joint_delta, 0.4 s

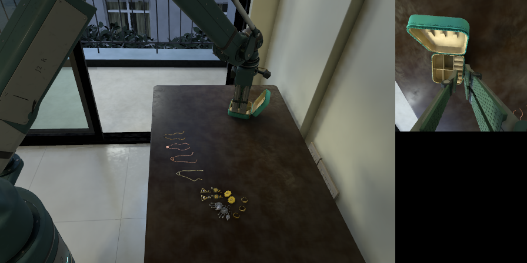R joints -40 46 133 0 89 -124, 748 597 61, 2 2 -100, -28 -96 -2, 19. Torso joints 131. Camera 451 -362 806, 9 73 -68, 100 -8 5

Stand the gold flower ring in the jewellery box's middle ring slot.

R500515499499518505510
